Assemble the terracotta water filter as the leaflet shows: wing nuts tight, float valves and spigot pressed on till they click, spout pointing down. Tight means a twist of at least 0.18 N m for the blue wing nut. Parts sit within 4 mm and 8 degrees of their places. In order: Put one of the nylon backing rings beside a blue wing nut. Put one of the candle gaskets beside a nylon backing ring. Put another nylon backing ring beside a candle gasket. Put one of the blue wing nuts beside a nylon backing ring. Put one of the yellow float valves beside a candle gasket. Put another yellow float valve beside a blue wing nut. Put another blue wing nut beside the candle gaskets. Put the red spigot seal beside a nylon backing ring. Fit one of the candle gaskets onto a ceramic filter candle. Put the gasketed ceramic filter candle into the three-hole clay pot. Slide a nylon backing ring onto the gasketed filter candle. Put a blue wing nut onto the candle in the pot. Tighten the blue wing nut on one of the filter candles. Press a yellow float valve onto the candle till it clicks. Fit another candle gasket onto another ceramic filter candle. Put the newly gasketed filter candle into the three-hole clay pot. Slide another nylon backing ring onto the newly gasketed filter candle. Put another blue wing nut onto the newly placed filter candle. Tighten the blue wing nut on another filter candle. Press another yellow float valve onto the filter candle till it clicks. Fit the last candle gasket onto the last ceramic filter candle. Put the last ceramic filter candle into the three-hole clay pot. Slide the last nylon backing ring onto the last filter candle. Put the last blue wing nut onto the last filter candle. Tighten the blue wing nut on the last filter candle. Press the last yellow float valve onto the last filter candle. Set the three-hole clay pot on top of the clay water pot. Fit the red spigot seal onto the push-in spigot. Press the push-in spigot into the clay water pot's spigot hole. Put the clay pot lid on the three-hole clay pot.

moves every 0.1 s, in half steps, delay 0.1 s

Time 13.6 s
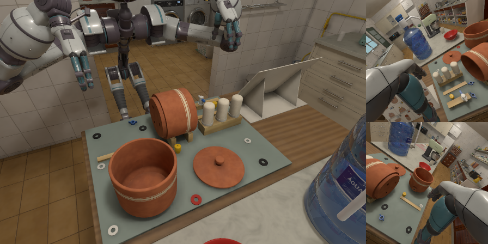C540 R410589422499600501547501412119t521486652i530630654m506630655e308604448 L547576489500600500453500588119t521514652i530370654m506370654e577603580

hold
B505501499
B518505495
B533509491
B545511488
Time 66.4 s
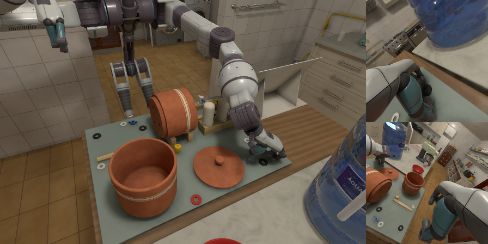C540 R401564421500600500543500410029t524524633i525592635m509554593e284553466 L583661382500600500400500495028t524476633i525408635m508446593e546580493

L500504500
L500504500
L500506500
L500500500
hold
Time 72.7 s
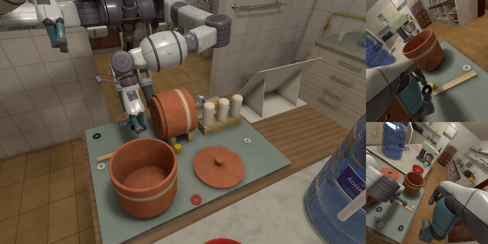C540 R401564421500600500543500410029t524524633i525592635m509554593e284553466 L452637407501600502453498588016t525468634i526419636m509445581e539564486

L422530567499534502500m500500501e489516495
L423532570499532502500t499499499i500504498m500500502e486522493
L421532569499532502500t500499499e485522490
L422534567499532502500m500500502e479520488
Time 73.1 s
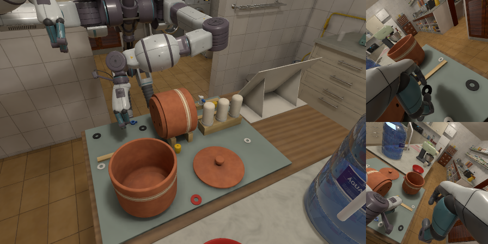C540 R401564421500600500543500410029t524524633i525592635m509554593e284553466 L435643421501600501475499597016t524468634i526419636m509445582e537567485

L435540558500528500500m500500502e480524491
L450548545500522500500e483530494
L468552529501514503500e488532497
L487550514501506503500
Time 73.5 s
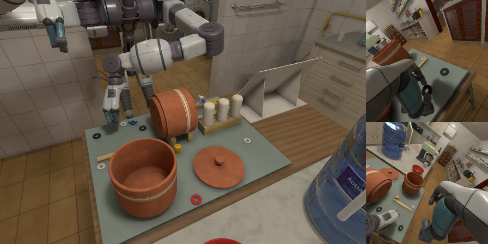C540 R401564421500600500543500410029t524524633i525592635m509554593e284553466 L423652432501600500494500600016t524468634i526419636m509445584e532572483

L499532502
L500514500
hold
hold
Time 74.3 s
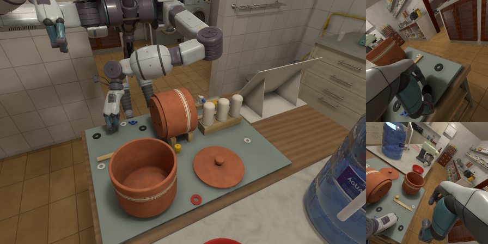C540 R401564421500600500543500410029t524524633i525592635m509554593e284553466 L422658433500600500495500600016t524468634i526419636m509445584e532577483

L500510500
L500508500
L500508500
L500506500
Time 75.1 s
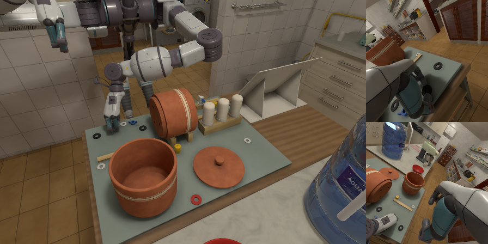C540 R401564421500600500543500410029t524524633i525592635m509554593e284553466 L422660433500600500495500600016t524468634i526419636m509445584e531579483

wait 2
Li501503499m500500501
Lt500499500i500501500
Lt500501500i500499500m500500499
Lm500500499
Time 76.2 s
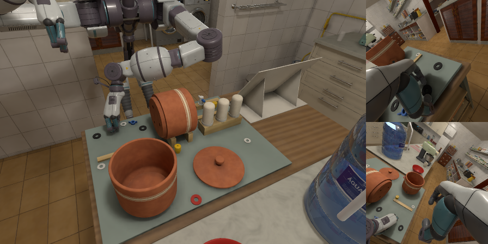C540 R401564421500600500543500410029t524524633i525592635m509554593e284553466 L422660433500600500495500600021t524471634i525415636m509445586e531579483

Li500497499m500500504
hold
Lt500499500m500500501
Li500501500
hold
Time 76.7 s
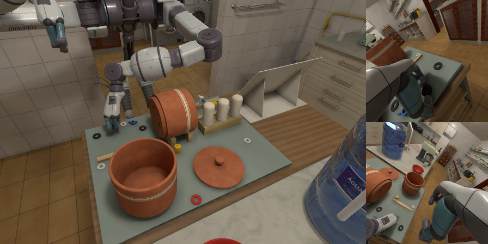C540 R401564421500600500543500410029t524524633i525592635m509554593e284553466 L422660433500600500495500600025t524473633i525410635m509446592e531579483

L500498500
L500484500
L500466500t500499500
L506444496500498500500i500501500
L514430489503494499500e509454500
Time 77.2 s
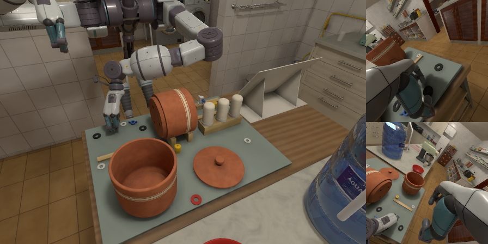C540 R401564421500600500543500410029t524524633i525592635m509554593e284553466 L422657433500600500495500600024t524473633i525411635m509446592e532577483

L534428474505484498500t500499500e514448502
L556434458508474497500e515454505
L571442449510468498500e520464509
L575442445510466498500e518462509
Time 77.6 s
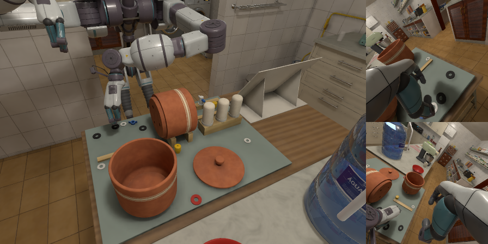C540 R401564421500600500543500410029t524524633i525592635m509554593e284553466 L428643428501600503484497599023t524472633i525412635m509446592e535569484

L575444445510466498500e514464507
L574444447510466498500e511466505
L576444447510466498500e507468503
L578446448511466496500e506468505
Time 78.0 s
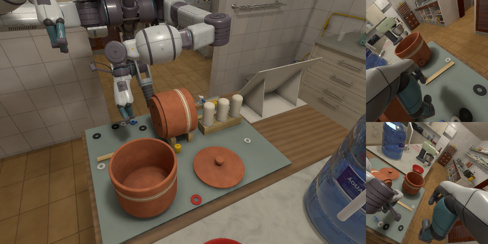C540 R401564421500600500543500410029t524524633i525592635m509554593e284553466 L444632417499599511461490592023t524472633i525412635m509446593e538562485

L579450449511464496500e503470504
L581448450511464496500e501470503
L584456454511464496500e498478499
L587458457509464495500e501474503
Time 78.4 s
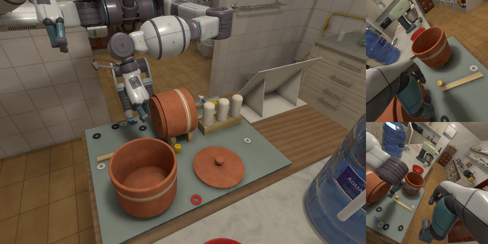C540 R401564421500600500543500410029t524524633i525592635m509554593e284553466 L460621407497598518439484578023t524472633i525412635m509446593e539556486

L589466462508462497500
L589470467509462495500
L590482474509462495500
L591490481507462494500e499466502
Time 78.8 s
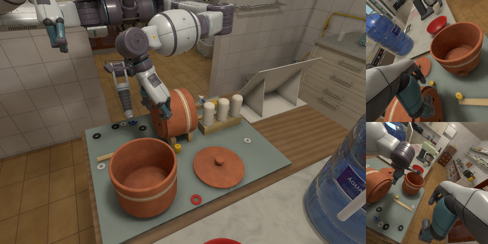C540 R401564421500600500543500410029t524524633i525592635m509554593e284553466 L478613399493597524421480558023t524472633i525412635m509446593e540552487

L594500489507462494500e505452509
L594502494507464494500e501448507
L595514501507464494500e505466509
L598518504507462494500e506474510
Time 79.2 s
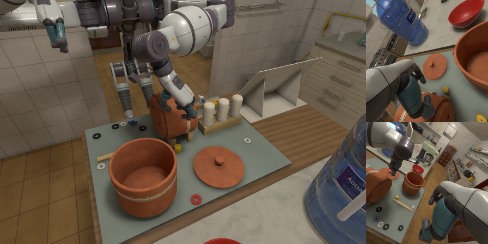C540 R401564421500600500543500410029t524524633i525592635m509554593e284553466 L497613397489596527408480533023t524472633i525412635m509446593e540545488

L599526510506462492500e511492510
L598532513506462492500e512502508
L596536517506462492500e508496506
L598538518505462494500e510500507
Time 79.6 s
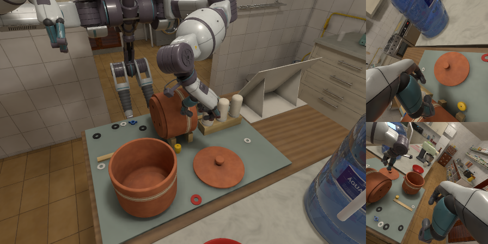C540 R401564421500600500543500410029t524524633i525592635m509554593e284553466 L517618399485595528402483506023t524472633i525412635m509446593e542542490

L597540520506464492500
L596540521506464492500
L593544524506466492500
L594548525505466494500
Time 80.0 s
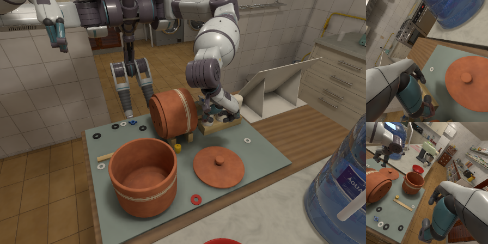C540 R401564421500600500543500410029t524524633i525592635m509554593e284553466 L537626403482594528403488479023t524472633i525412635m509446593e545545491

L594548525506466492500e508536502
L592548526506464492500e502538496
L590546525506466492500e499540497
L590546525506466492500e495546496
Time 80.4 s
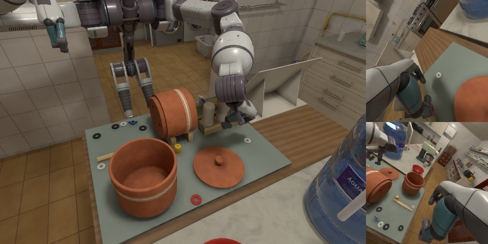C540 R401564421500600500543500410029t524524633i525592635m509554593e284553465 L556636408480594527411494455023t524472633i525412635m509446593e547554492

L578550522505472494500e489548490
L558550517503478495500
L535546510502486496500
L515542505
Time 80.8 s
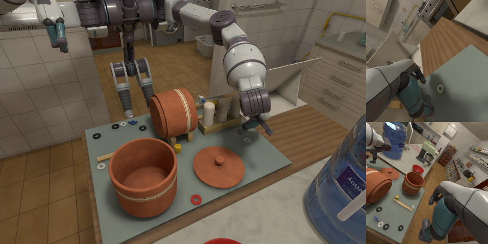C540 R401564421500600500543500410029t524524633i525592635m509554593e284553466 L572645413477594526422499437023t524472633i525412635m509446593e546563491

L504526500
hold
L500500500499500497500
hold
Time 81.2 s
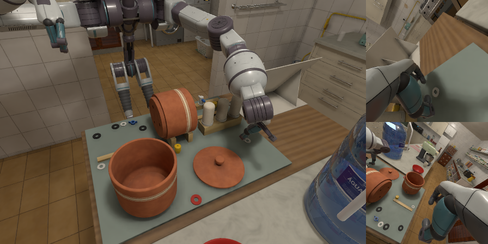C540 R401564421500600500543500410029t524524633i525592635m509554593e284553466 L574651413477594526424499435023t524472633i525412635m509446593e544568490

hold
hold
L499504497
L500508496
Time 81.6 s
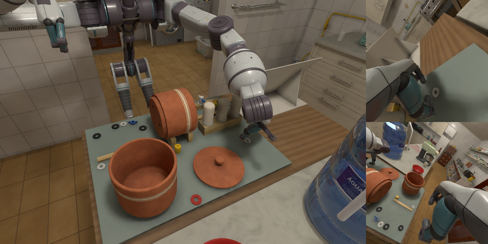C540 R401564421500600500543500410029t524524633i525592635m509554593e284553466 L574651413478594526424500435023t524472633i525412635m509446593e544568490

L498512495
L500510496
L499512497
L501512498
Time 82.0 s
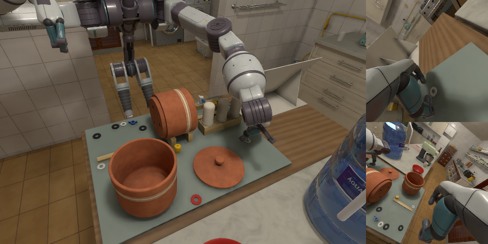C540 R401564421500600500543500410029t524524633i525592635m509554593e284553466 L574653412478594526424500435023t524472633i525412635m509446593e542569489

L500512496
L500510496
L497512496
L499510497
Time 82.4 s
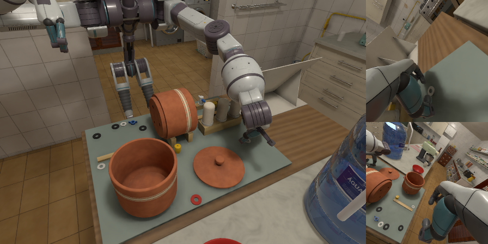C540 R401564421500600500543500410029t524524633i525592635m509554593e284553466 L574656412478594526424500435023t524472633i525412635m509446593e540572487

L501510498
L500510500
L500510500
L500510500
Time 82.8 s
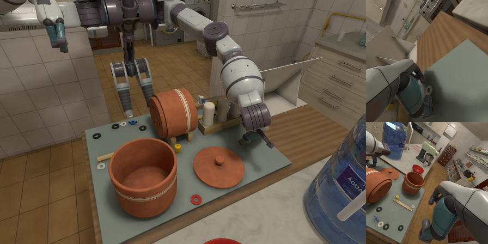C540 R401564421500600500543500410029t524524633i525592635m509554593e284553466 L574658412478594526424500435023t524472633i525412635m509446593e539573487

L500510500
L500508500
L500504500
L500504500
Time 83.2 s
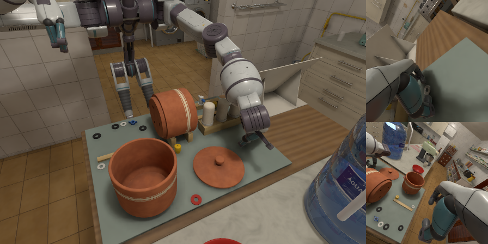C540 R401564421500600500543500410029t524524633i525592635m509554593e284553466 L574660412478594526424500435023t524472633i525412635m509446593e538575487

L500504500
L500506500
L500504500
L500506500
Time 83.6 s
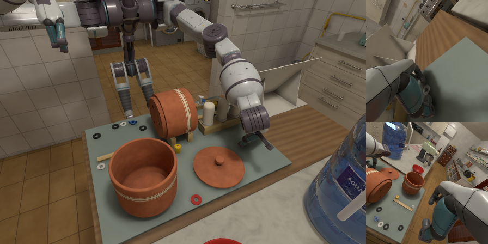C540 R401564421500600500543500410029t524524633i525592635m509554593e284553466 L574660412478594526424500435023t524472633i525412634m509446593e538575486

L500500500i500500501
hold
hold
hold
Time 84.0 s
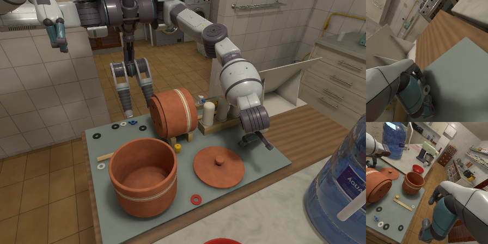C540 R401564421500600500543500410029t524524633i525592635m509554593e284553466 L574660412478594526424500435022t524471633i525412635m509446593e538575486

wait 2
Lt500497500i500503500
Lt500495500i501505500
hold
Li501505500
Li500505500
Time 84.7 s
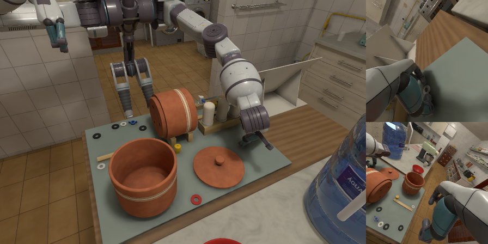C540 R401564421500600500543500410029t524524633i525592635m509554593e284553466 L574660412478594526424500435016t524468633i526416635m509446593e538575486

Lt500499500
Lt500498500i500504500
Lt500497500i501504500
Lt500496500i501504500
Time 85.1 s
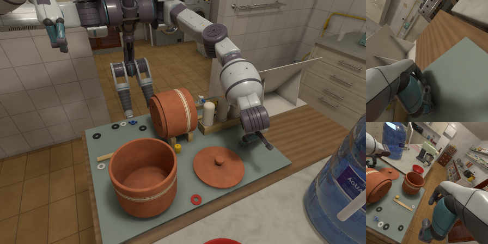C540 R401564421500600500543500410029t524524633i525592635m509554593e284553466 L574660412478594526424500435012t524466633i526421635m509446593e538575487

Lt500500499i500501499
Lt500498498i500503498m500500497
L500504500m500501496
Lt501496499
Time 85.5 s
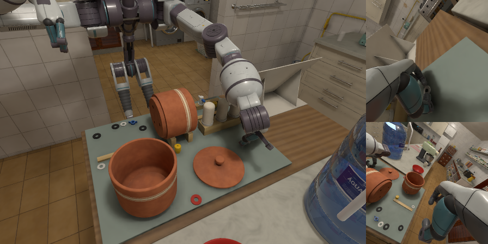C540 R401564421500600500543500410029t524524633i525592635m509554593e284553466 L574660412478594526424500435012t524465633i526422635m509446592e538575487

Li501504499m500500496
Lm500500496
L500504500m500500496
Lm500500496
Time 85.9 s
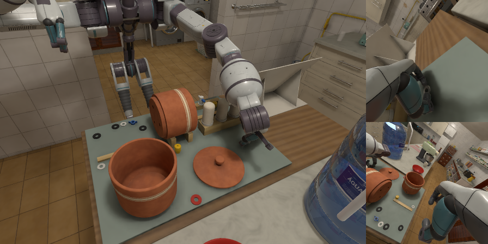C540 R401564421500600500543500410029t524524633i525592635m509554593e284553466 L574660412478594525424500435011t524465633i526421635m509446587e538575487

hold
Lt500497499m500499497
hold
hold
L500494500
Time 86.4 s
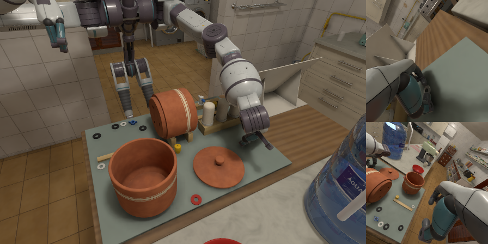C540 R401564421500600500543500410029t524524633i525592635m509554593e284553466 L574660412478594525424500435011t524465633i526421635m509445582e538575486

L500482500
L500460500
L495446497500502500500t500498500i500502500
L467442486502512501500t500501501i500499501m500500512
